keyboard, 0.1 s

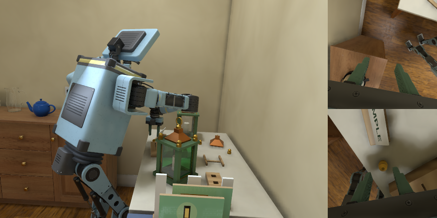R -39 553 1540, 0 100 0, 96 0 -29, 44. L -280 232 1900, 0 100 0, 1 0 -100, 55. Base. Camera 622, 1 24 97, 100 -5 0

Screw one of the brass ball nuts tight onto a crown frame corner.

R> f1
